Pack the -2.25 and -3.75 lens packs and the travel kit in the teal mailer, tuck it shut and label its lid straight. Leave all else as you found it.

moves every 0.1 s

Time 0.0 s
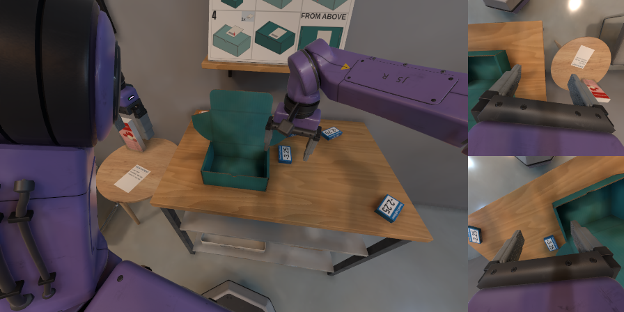C547 R537585331500600500407500536094e586530263 L430580346500600500407500535094e470508274 E521547

hold
R505502493 L495500495
R512505482 L488500488
R522509468 L478500480
R531512455 L471499473
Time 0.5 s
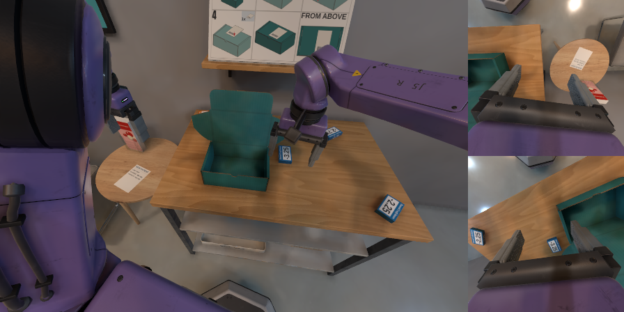C547 R541587325500600500407500536094e590529260 L427580343500600500407500536094e470507273 E521547

R536515446 L469499471
R539517441 L472500474
R540517440 L479500480
R541517440
R541518440
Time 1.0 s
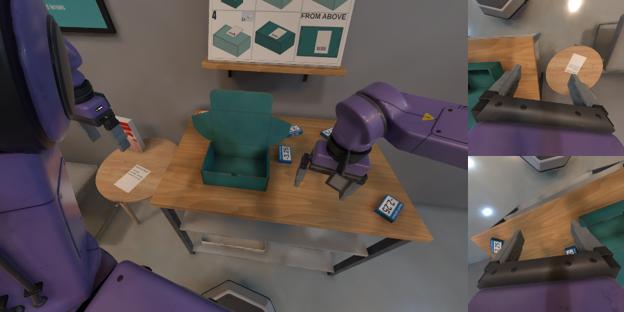C547 R555593304500600501407499536094e610531243 L418580335500600500407500536094e466505269 E521547

R541518439
R540518439
R540517440
R536516446
R530513455
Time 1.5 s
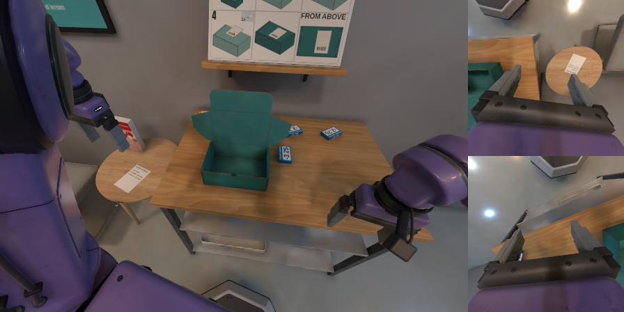C547 R570600282499600501407499536094e624539220 L417580335500600500407500535094e466505269 E521547

R521510468
R512506481
hold
hold
hold
hold
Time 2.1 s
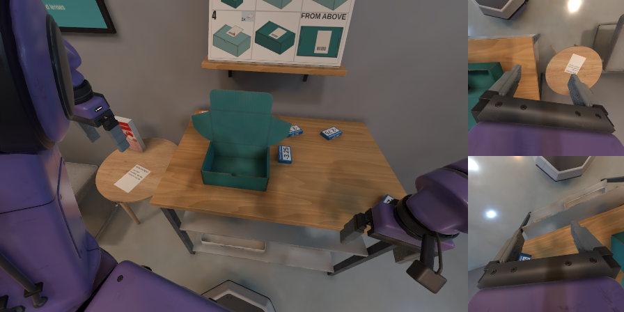C547 R574602275500600500407500536094e628545210 L417580335500600500407500535094e466505269 E521547

hold
L501500501
L502502502500501500500
L505504505499502499500
L509506507499504498500
L513508510498505497500
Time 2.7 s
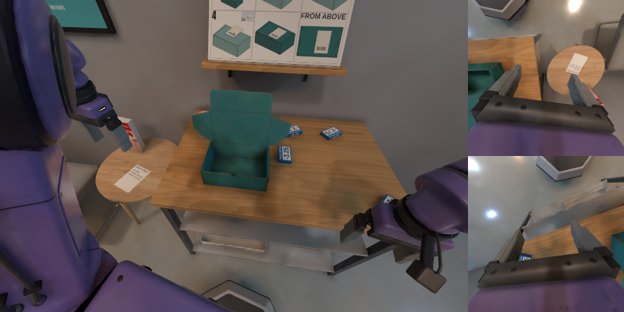C547 R574602275500600500407500536094e628545211 L419581336501600499407501538094e466505270 E521547

L518510513498506497500e493500508
L523512516498508496500e490500509
L528514519498509495500e487499510
L533515520497510494500e485499511
L539516522497512493500e483500512
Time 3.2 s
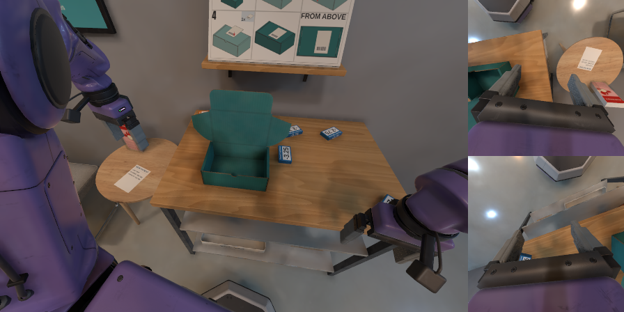C547 R574602275500600500407500536094e628545211 L429586342506600496412508547094e462505274 E521547

L546516522498513492500e481500513
L553515523499514490500e479501514
L560512523499515488500e477501514
L567509522500516487500e475502516
L573504521501517485500e473503516
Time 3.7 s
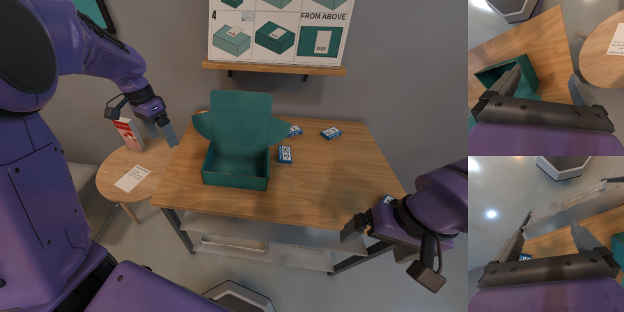C547 R574602275500600500407500536094e628545210 L450592351518598491425520563094e455505279 E521547

L580499518502517483500e471504516
L585494509501520479500e467506516
L587491489498528474500e460507516
L586487464496539468500e452510516
R500499500 L581479441496550463500e445512514
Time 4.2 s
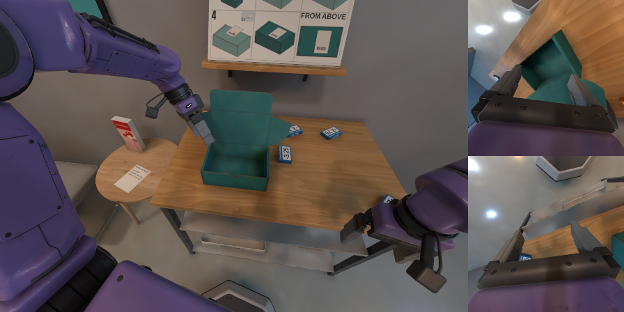C547 R574602275500600500407500536094e628545210 L482590349541589478459539583094e442507285 E521547

L573466425499557458500e440517513
L562452417503560454500e437522512
L549446419506557450500e436529514
L536454431506546449500e438539521
L526469448503532449500e441551528
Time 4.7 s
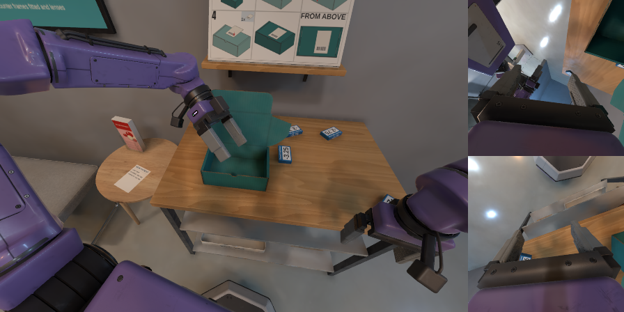C547 R574601275500600500407500536094e628545211 L503574320558559444546533582094e420515291 E521547

L519481464499519450500e444562531
L513485476497509450500e446570527
L507483484498502450500e447576519
L499480492500495451500e447579508
L493475500502488452500e448581496
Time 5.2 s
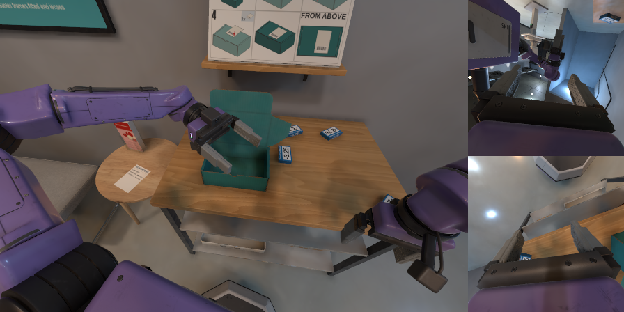C547 R574601275500600500407500536094e628545210 L508567312576515437564496576094e400540300 E521547

L491462518494475453500e452579485
L493449542478462459500e460570478
L492448567459454467500e467558474
L486464585445452477500e473548473
L477492591438455487500
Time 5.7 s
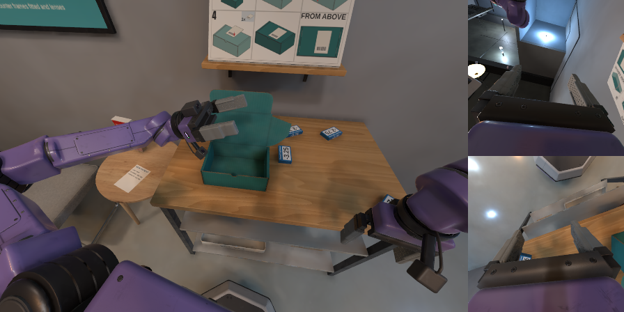C547 R574602275500600500407500536094e628545210 L505550331591460488517509598094e385566293 E521547

L469524586434460496500
L465551570432468504500e480530461
L470569546432478509500e482523462
L482571523435489513500
L497562505440498514500
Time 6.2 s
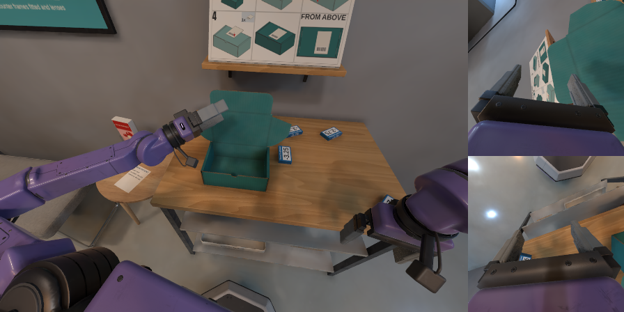C547 R574602275500600500407500536094e628545211 L494569353586486548482580557094e378577280 E521547

L506549495444502514500
L507539490447502514500
L502533488449498515500
L495529487451494516500
L489526486453489516500
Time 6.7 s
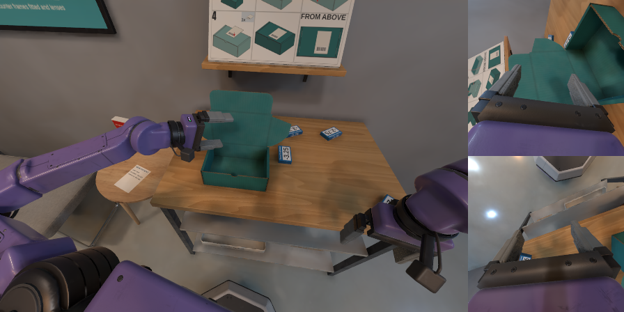C547 R574602275500600500407500536094e628545211 L495584350584534542465593494094e378575282 E521547

L482522486456484517500
L477518486458480516500
L471514486461476516500
L468509485463473516500
L465505483466470516500
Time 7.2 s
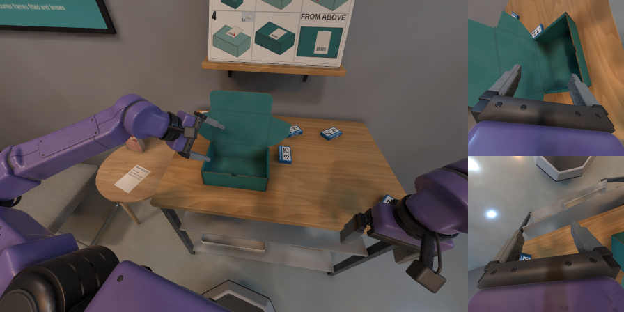C547 R574602275500600500407500536094e628545211 L486590344563570534458567438094e380571285 E521547

L464501481468468515500
L464497480471467514500e505487506
Re499499500 L464494478473466513500e504484505
L465491477476466513500
L466489476478466512500
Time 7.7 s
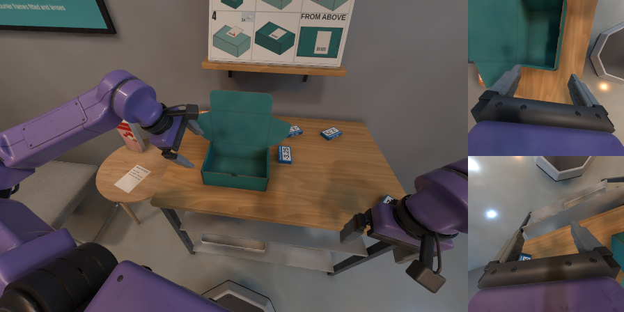C547 R574602275500600500407500536094e628545210 L472588336535590525484532407094e381566288 E521547

L468488475480466511500
L471487475482466510500
L474486475484468510500
L477485475485469509500
L480485475487471508500
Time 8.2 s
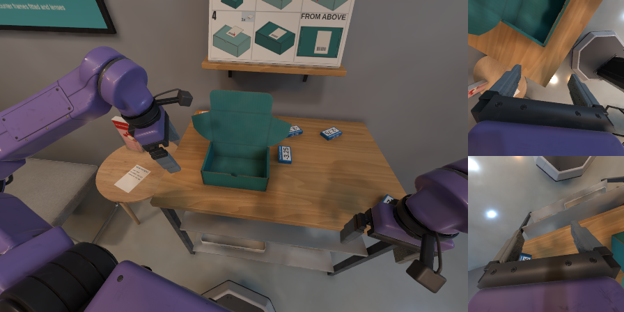C547 R574602275500600500407500536094e627545210 L462583327515598514524511403094e382562288 E521547

L482485476488473507500e502487498
L484486477490475506500
L487487479491478506500
L489489481493480505500
L491490484493483505500
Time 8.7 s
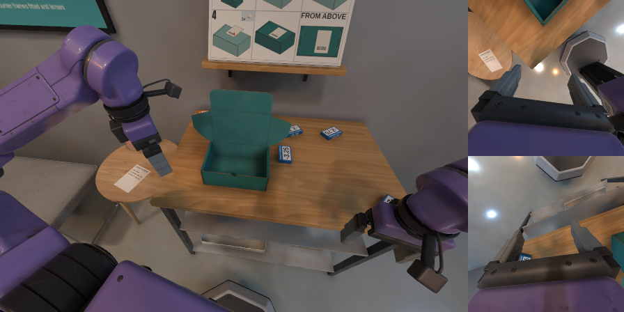C547 R574601275500600500407500536094e627545210 L456577319504600505552502415094e383558287 E521547

L493492486495485504500
L495493488495488503500
L496495491497491502500
L497496494498494501500
hold
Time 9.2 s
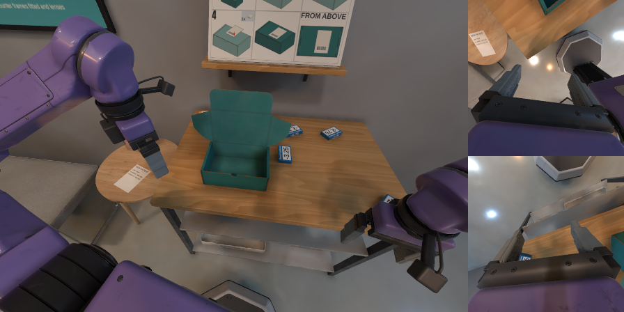C547 R574601275500600500407500536094e627545210 L454575315500600501564500423094e383556287 E521547

hold
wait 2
E489499
E464497
E433495
E410493
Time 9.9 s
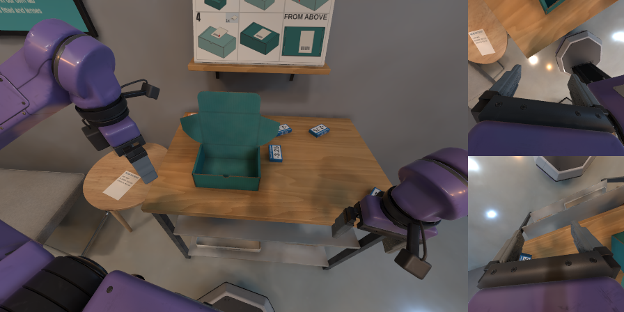C547 R569602282500600500403500526094e628545223 L445575309500600500572500431094e377556275 E515547

E408492
E430494
hold
hold
hold
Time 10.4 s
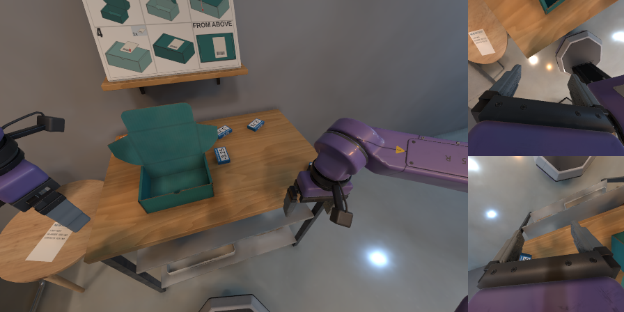C545 R547602301500600500400500493094e623546265 L421576286500600501591500458094e369557231 E496545

hold
hold
hold
R508502513502504499500
R516505527504508498495
R526508545507513497500
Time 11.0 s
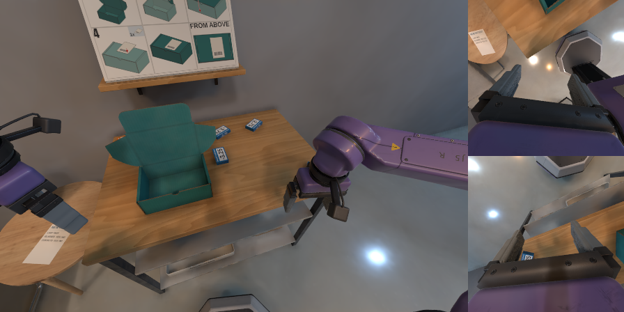C545 R549603306501600502400501497089e623546266 L421576285500600501591500459094e369557230 E495545

R533511557509516497492
R538512565511518497500
R540512568512519497497
R541512570513519497500
R541513569513519497496
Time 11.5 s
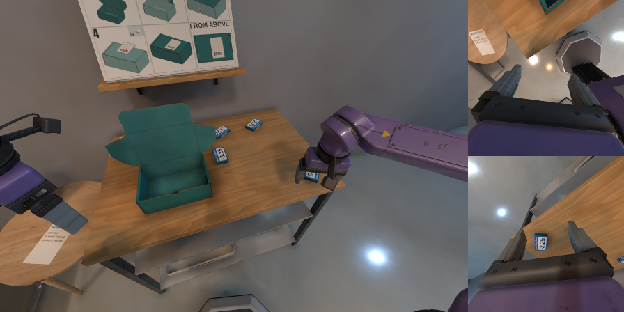C545 R563607330506599515402503520079e623548267 L421576285500600501591500459094e368557230 E495545

R540516569514520498500
R539522567514520498500
R535533560512516499500
R530543551509511499500
R521546537
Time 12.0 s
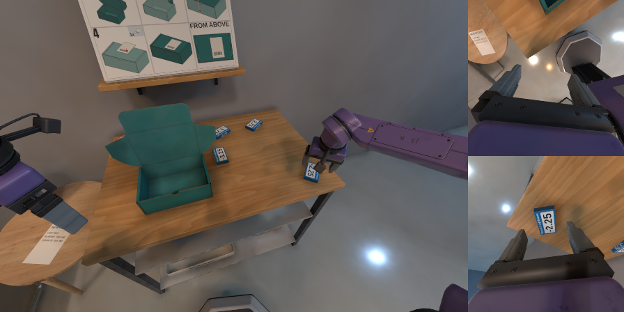C545 R576618353513596526409501541079e621550272 L421576285500600501591500459094e369557230 E495545

R513543524503503500500
R507530512
R503517505
hold
hold
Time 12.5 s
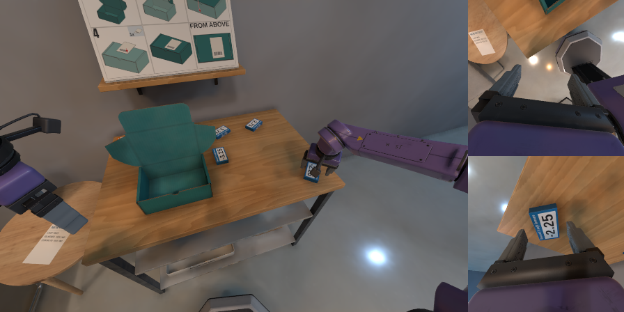C545 R579627357513595528410500543079e619554276 L421576285500600501591500459094e369557230 E495545

hold
hold
R500507503500500500496
R501514505500500500493
R502520506
R503521506
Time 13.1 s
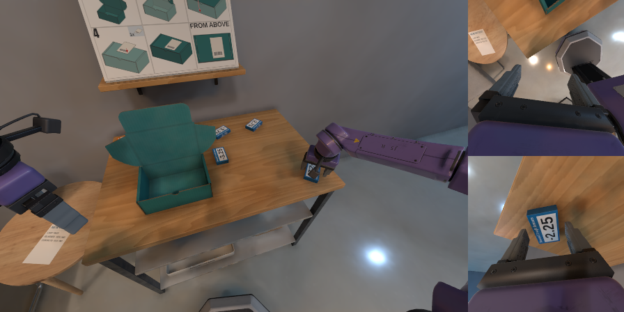C545 R579631359513595528410500543072e619555278 L421576285500600501591500459094e369557230 E495545

R502515504
hold
R500503501
hold
hold
R500500500500500500470
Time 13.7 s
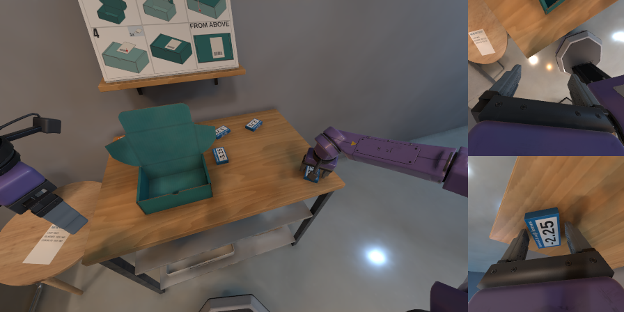C545 R580635359513595528410500543072e618556279 L421576285500600501591500459094e369557230 E495545

hold
R500500500
hold
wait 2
R500487500
R499475500500501500500
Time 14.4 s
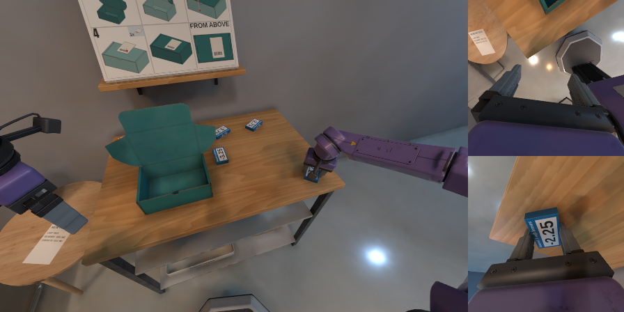C545 R580634359513595528410500543050e618556279 L421576285500600501591500459094e369557230 E495545

R496465499500504501500
R490464498500509503500e500492497
R476470496501521508500e495494504
R460477494501533513500e490494510
R447482492500545517500
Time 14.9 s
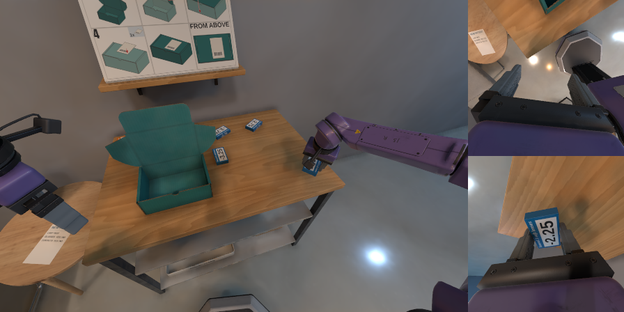C545 R574623359512596526418494557050e617553279 L421576285500600501591500459094e368557230 E495545

R438483491500552520500 L500500500
R434483490499556520500
R433483489498558520500
R432483489497559519500
R432484489496559519500
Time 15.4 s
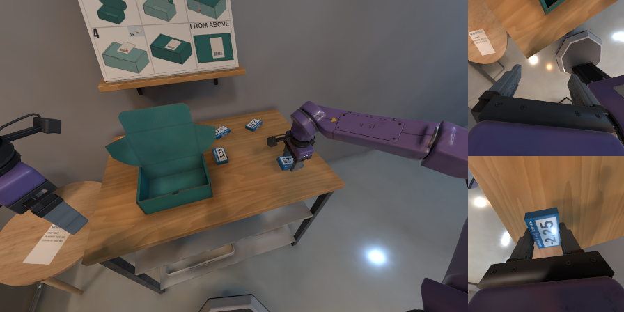C545 R550616355504598520479482596050e608550287 L421576285500600501591500459094e369557230 E495545

R432484489495560518500
R432485489494560517500
R432486489492560516500
R432489489491560515500
R432492489490560514500
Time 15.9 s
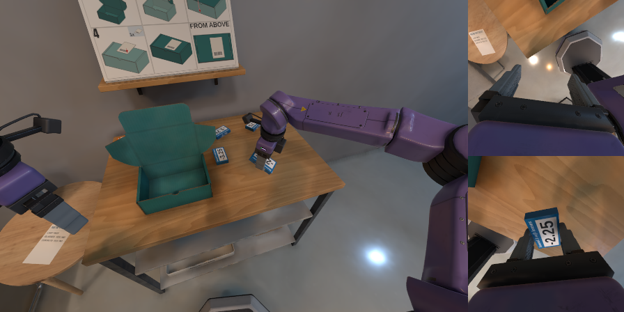C545 R524610351495599512557493582050e595549296 L421576285500600501591500459094e369557230 E495545

R431494489490560513500
R431497488489560512500
R430498489488560511500
R430500489486560510500
R430500489485560509500
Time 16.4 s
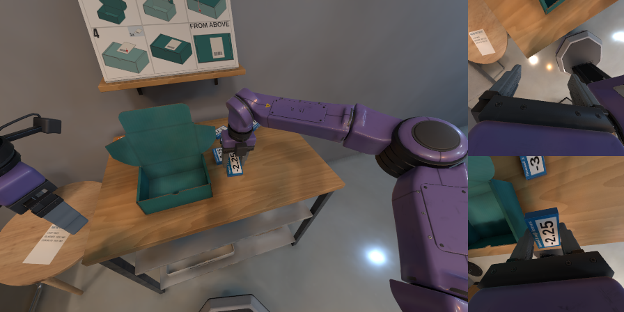C545 R498609347486599504598513517050e579551303 L421576285500600501591500459094e369557230 E495545

R430500489484559508500
R431500489483559507500
R431500489482559506500
R431499489481559505500
R434500489481557504500
